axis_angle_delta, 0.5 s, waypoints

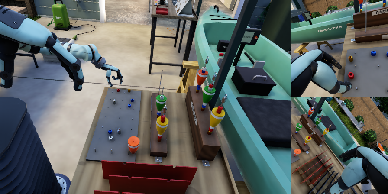R 407 -228 446, 0 0 -100, 100 0 0, 81, tips 13 -10 103, 18 89 104, 3 90 105. L 515 338 38, 17 -47 -87, -94 -35 0, 24, tips 13 -14 104, 13 -64 105, 5 -36 62. Base. Camera 515 -477 616, 15 76 -63, 99 -14 7

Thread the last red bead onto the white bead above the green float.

right position: 0.0 0.0 0.0
left position: 1.2 -1.6 -2.3; gripper: 1.3; thumb: 0.0 -0.7 0.0; index: 0.0 0.8 0.0; middle: 0.0 0.0 -0.1
base: 0.0 0.0 0.0
